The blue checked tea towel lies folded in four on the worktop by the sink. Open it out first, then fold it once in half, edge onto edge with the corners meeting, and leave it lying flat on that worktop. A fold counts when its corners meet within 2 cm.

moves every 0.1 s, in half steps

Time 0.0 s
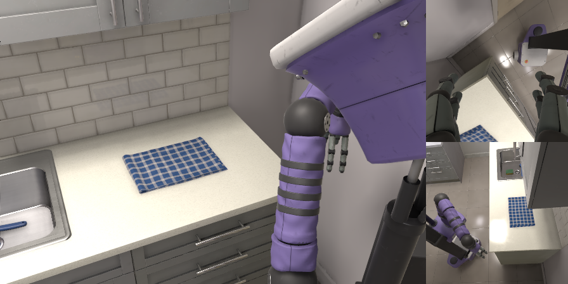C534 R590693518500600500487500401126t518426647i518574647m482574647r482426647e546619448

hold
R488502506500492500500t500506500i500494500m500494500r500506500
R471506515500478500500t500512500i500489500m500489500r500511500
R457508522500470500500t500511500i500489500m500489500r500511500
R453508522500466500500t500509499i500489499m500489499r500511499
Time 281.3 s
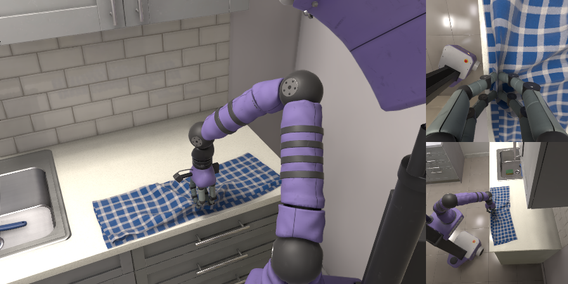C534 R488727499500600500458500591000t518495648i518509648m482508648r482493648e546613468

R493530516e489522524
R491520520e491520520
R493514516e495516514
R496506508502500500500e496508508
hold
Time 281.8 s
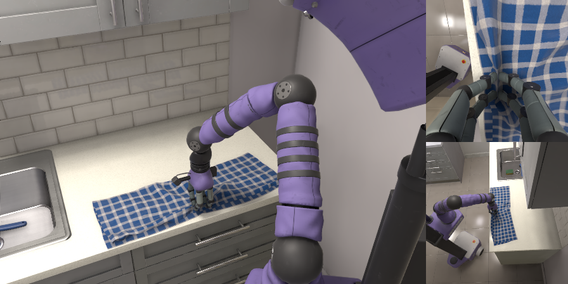C534 R486732503500600500458500591000t518495648i518509648m482508648r482493648e544617473

hold
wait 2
R500500500t500515491i500477488m500478488r500521488
R500498500t500505496i500489494m500490494r500509494
Rt500493498i500503498m500504498r500495498
Rt500489499i500508499m500509499r500491499
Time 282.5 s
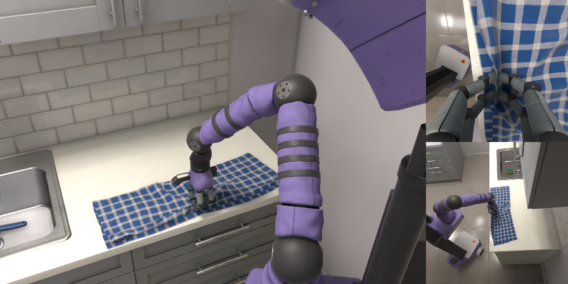C534 R486732503500600500458500591002t518491646i518509647m482509646r482491646e544617472

Rt500489499i500509499m500510500r500490500
Rt500493500i500507500
Rt500498500i500503500m500503500r500497500
hold
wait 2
R502478504
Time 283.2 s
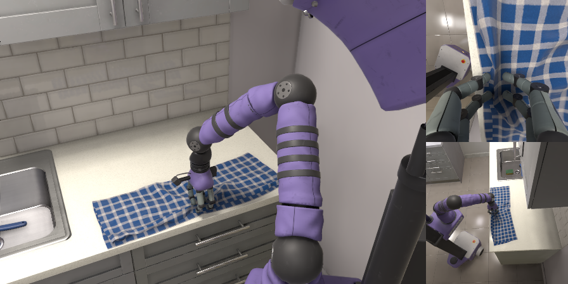C534 R486732503500600500458500591019t518483646i518517646m482517646r482483646e544617472

R506456510498502500500
R517446527
R528448547500498500500t500502500i500498500m500498500r500502500
R540464567500496500500t500504500i500495500m500496500r500505500e532510507
R547484578500494500500t500504500m500496500e533526521
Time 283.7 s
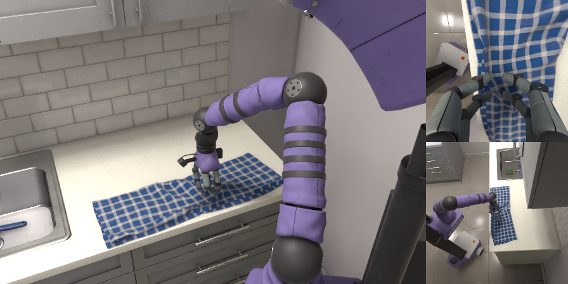C534 R492719513500600500458500591015t518484646i518516646m482516646r482484646e550615470

R551498584500492500500t500504500i500495500m500496500r500505500e529534527
R551500584500492498500i500499500m500498500r500501500e525538529
R551500584502492500500t500504499i500494498m500494498r500506498
R551500586502492500500t500501500i500498500m500498500r500502500
R551500584500492500500t500502499i500495498m500496498r500505498
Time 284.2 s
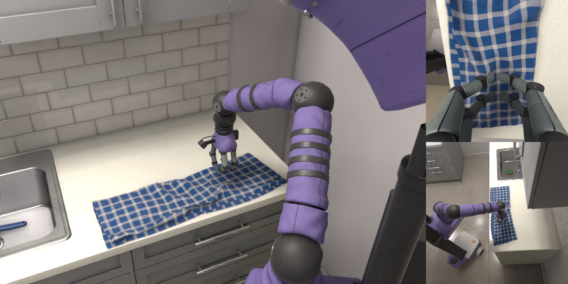C534 R506719536500600500451500587004t518490646i518509646m482510645r482491646e557625478

R549502582500492500500t500507497i500490496m500490496r500510496e509548532
R549504584502492500500t500501500i500499500m500499500r500501500e507552534
R549510582502492500500t500503499i500495498m500495498r500505498e499556534
R547522578502494498500t500500501i500500501m500499500r500501500e493562534
R543534572502496498500t500499502i500504502m500502502r500497502
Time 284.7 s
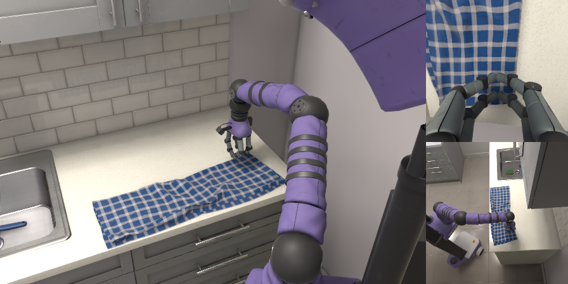C534 R520722559500600499445500583000t518492645i518506645m482507645r482494645e557641487

R534544555t500498501m500503502r500496502
R523546535
R511538520
R504528508
R502514502500500500500
